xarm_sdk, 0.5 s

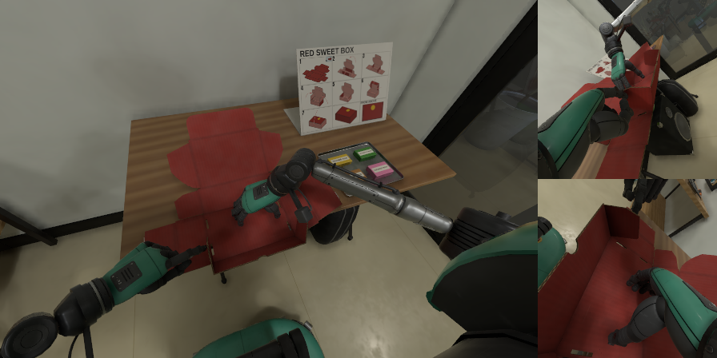R 422 -126 722, 5 -11 -99, 17 98 -10, 85, tips 15 -3 125, 21 98 125, 4 95 125, -12 97 122, -28 97 106. L 350 84 747, 31 -39 -87, -33 81 -48, 0, tips 33 -78 94, 29 -112 120, 5 -40 64, -10 -37 59, -22 -37 54. Base. Head -20 41. Camera 152 -28 1245, 58 -25 -77, -33 -94 6
right.set_servo_cartesian([421.9, -125.8, 721.9, -174.1, 4.0, 170.8])
right.set_gripper_position(752)
right.move_thumb(15.0, -3.4, 124.6)
right.move_index(20.9, 98.0, 125.0)
right.move_middle(4.2, 95.1, 125.3)
right.move_ring(-12.2, 97.2, 121.7)
right.move_little(-27.8, 96.9, 106.2)
left.set_servo_cartesian([350.0, 83.7, 747.3, -151.1, 7.1, -154.1])
left.set_gripper_position(0)
left.move_thumb(32.9, -77.8, 94.3)
left.move_index(29.0, -111.6, 120.4)
left.move_middle(5.5, -40.3, 63.8)
left.move_ring(-9.7, -37.4, 58.8)
left.move_little(-21.8, -37.2, 54.4)
base.move(0.0, 0.0, 0.0)
head.move(-19.6, 41.4)

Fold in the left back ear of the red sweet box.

right.set_servo_cartesian([421.7, -128.4, 716.3, -172.8, 3.6, 170.8])
right.set_gripper_position(762)
right.move_thumb(15.2, -3.5, 124.6)
right.move_index(21.7, 94.2, 125.8)
right.move_middle(2.3, 101.3, 126.3)
right.move_ring(-12.2, 97.0, 121.7)
right.move_little(-28.0, 97.9, 105.7)
left.set_servo_cartesian([406.7, 156.0, 743.7, -159.9, -7.4, -150.6])
left.move_thumb(33.2, -78.5, 95.1)
left.move_index(28.8, -110.3, 121.3)
left.move_middle(5.4, -40.4, 64.4)
left.move_ring(-9.7, -37.5, 58.7)
left.move_little(-21.7, -37.2, 54.3)
base.move(0.0, 0.1, 0.0)
